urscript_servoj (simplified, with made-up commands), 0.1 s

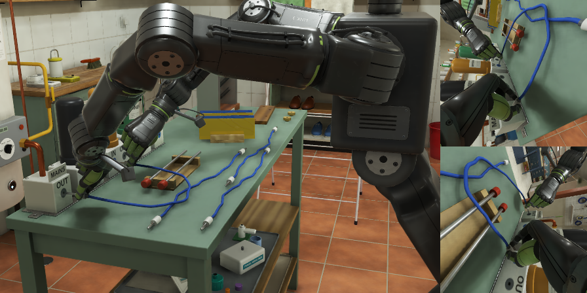R joints 104 14 -147 72 33 16 35, 630 -58 50, 54 2 -84, -4 100 0, 3, tips 16 33 125, 16 57 126, 6 45 63, -10 43 56, -22 42 51. L joints 104 27 -147 74 25 20 31, 634 163 49, 57 0 -82, 1 100 0, 4, tips 15 -33 124, 16 -57 126, 6 -45 63, -10 -43 56, -22 -42 51. Torso joints 435. Base. Camera 12 1056 474, 30 -91 -29, -95 -31 -1
right: servoj([1.8165, 0.2412, -2.5683, 1.2591, 0.5692, 0.2712, 0.6118])
right: rq_move(246)
right: set_thumb([0.016, 0.033, 0.125])
right: set_index([0.016, 0.057, 0.126])
right: set_middle([0.006, 0.045, 0.063])
right: set_ring([-0.010, 0.043, 0.056])
right: set_little([-0.022, 0.042, 0.051])
left: servoj([1.8137, 0.4775, -2.5604, 1.2862, 0.4442, 0.3458, 0.5443])
left: rq_move(245)
left: set_thumb([0.015, -0.033, 0.124])
left: set_index([0.016, -0.057, 0.126])
left: set_middle([0.006, -0.045, 0.063])
left: set_ring([-0.010, -0.043, 0.056])
left: set_little([-0.022, -0.042, 0.051])
set_torso([0.435])
set_base([0.000, 0.000, 0.0000])

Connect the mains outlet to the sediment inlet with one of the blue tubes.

right: servoj([1.8010, 0.2486, -2.5448, 1.2345, 0.4992, 0.2801, 0.6611])
right: rq_move(255)
right: set_thumb([0.016, 0.043, 0.122])
right: set_index([0.017, 0.048, 0.123])
right: set_middle([0.006, 0.044, 0.063])
right: set_little([-0.021, 0.041, 0.052])
left: servoj([1.7962, 0.4751, -2.5332, 1.2533, 0.3665, 0.3610, 0.6150])
left: rq_move(255)
left: set_thumb([0.016, -0.042, 0.122])
left: set_index([0.017, -0.047, 0.123])
left: set_little([-0.021, -0.042, 0.051])
set_base([0.000, 0.000, -0.0002])
